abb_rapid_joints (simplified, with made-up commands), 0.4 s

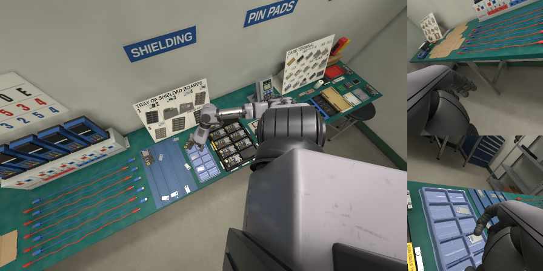R joints -27 45 107 78 -66 -81, 254 -365 72, 0 0 -100, 17 99 0, 29, tips 15 16 109, 24 77 110, 5 43 74, -11 40 66, -27 38 59. L joints -43 42 134 9 -52 37, 299 359 194, 0 0 -100, -100 0 0, 96, tips 15 12 123, 26 -105 124, 5 -106 125, -16 -106 122, -40 -102 103. Torso joints 614. Base. Head -76 66. Camera 174 -58 900, 10 -40 -91, -97 -24 0
T_ROB_R: MoveAbsJ [-26.7,44.8,107.3,78.3,-65.5,-80.9], v10, fine, tool0;
T_ROB_R: g_MoveTo 29.1;
T_ROB_R: Set_thumb [15.4,16.0,108.7];
T_ROB_R: Set_index [23.6,77.0,110.0];
T_ROB_R: Set_middle [5.0,43.2,74.2];
T_ROB_R: Set_ring [-11.3,39.8,65.7];
T_ROB_R: Set_little [-27.1,37.7,59.3];
T_ROB_L: MoveAbsJ [-42.7,42.4,134.4,8.6,-52.4,36.7], v10, fine, tool0;
T_ROB_L: g_MoveTo 96.0;
T_ROB_L: Set_thumb [15.0,12.0,123.1];
T_ROB_L: Set_index [25.9,-105.5,124.4];
T_ROB_L: Set_middle [5.0,-106.2,125.3];
T_ROB_L: Set_ring [-16.1,-106.3,121.7];
T_ROB_L: Set_little [-39.7,-102.0,103.2];
Set_torso [613.8];
Set_base [0.0,0.0,0.0];
Set_head [-76.0,65.8];

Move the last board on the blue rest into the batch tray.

T_ROB_R: MoveAbsJ [-12.0,29.3,102.0,62.9,-71.6,-67.9], v300, fine, tool0;
T_ROB_R: g_MoveTo 29.0;
T_ROB_R: Set_thumb [15.3,16.1,108.7];
T_ROB_R: Set_index [23.8,77.3,110.0];
T_ROB_R: Set_middle [5.0,43.3,73.6];
T_ROB_R: Set_ring [-11.5,40.1,65.0];
T_ROB_R: Set_little [-27.2,37.5,59.0];
T_ROB_L: MoveAbsJ [-42.7,42.7,134.4,8.8,-52.3,36.9], v10, fine, tool0;
Set_base [0.0,0.1,0.0];
Set_head [-75.9,65.8];
